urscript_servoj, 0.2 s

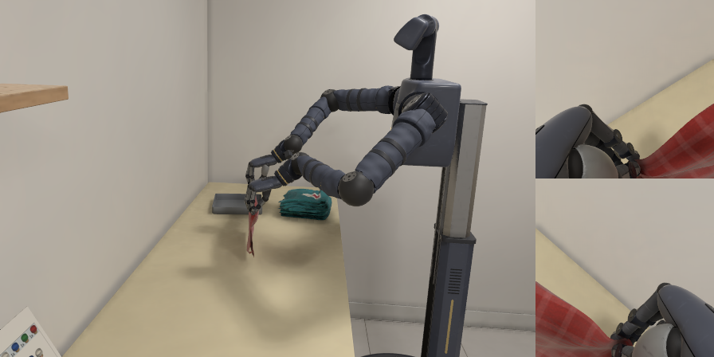R joints 86 39 -117 99 18 -46 95, 622 -146 207, 26 4 -97, 95 15 26, 0, tips 14 38 124, 21 50 126, 5 48 125, -13 47 122, -28 49 109. L joints 45 39 -67 109 7 -77 75, 578 164 206, 25 4 -97, -96 -15 -25, 0, tips 18 -40 124, 23 -53 126, 3 -46 124, -13 -47 122, -28 -49 109. Torso joints 847. Base. Camera 357 1784 726, 10 -96 -24, -99 -11 3
servoj([1.4973, 0.6777, -2.0400, 1.7339, 0.3123, -0.8032, 1.6537]) # right
rq_move(255) # right
set_thumb([0.014, 0.038, 0.124]) # right
set_index([0.021, 0.050, 0.126]) # right
set_middle([0.005, 0.048, 0.125]) # right
set_ring([-0.013, 0.047, 0.122]) # right
set_little([-0.028, 0.049, 0.109]) # right
servoj([0.7873, 0.6860, -1.1670, 1.8972, 0.1149, -1.3370, 1.3159]) # left
rq_move(255) # left
set_thumb([0.018, -0.040, 0.124]) # left
set_index([0.023, -0.053, 0.126]) # left
set_middle([0.003, -0.046, 0.124]) # left
set_ring([-0.013, -0.047, 0.122]) # left
set_little([-0.028, -0.049, 0.109]) # left
set_torso([0.847])
set_base([0.000, 0.000, 0.0000])

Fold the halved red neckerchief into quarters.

set_thumb([0.019, 0.068, 0.111]) # right
set_index([0.019, 0.031, 0.116]) # right
set_middle([0.005, 0.040, 0.121]) # right
set_thumb([0.019, -0.068, 0.111]) # left
set_index([0.019, -0.032, 0.117]) # left
set_middle([0.004, -0.040, 0.121]) # left
set_little([-0.028, -0.050, 0.109]) # left
set_base([0.000, 0.000, 0.0001])
